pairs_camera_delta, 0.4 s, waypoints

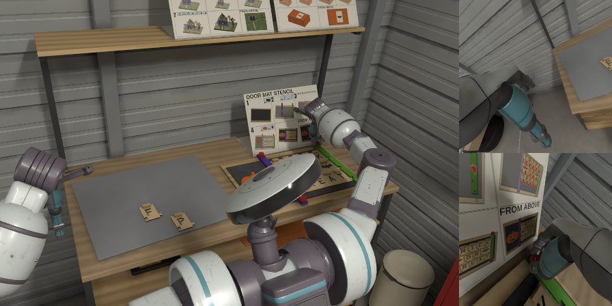R 432 -58 1985, -5 85 53, 65 -37 66, 14, tips 21 40 152, 31 75 154, 6 73 154. L -470 170 1041, -6 85 52, 65 43 -62, 119, tips 21 14 152, 30 -130 154, 6 -130 154. Base. Camera 1021, 6 -85 -53

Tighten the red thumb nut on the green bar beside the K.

R: position x=+1 y=+0 z=+0 rotation rx=-0.1 ry=+0.2 rz=+0.1 grip=+4 thumb thumb_x=+0 thumb_y=-2 thumb_z=+1 index index_x=+0 index_y=+2 index_z=+0 middle middle_x=+0 middle_y=+2 middle_z=+0 | L: position x=+0 y=+0 z=+0 | base forward=+0 left=+0 turn_left=+0.0
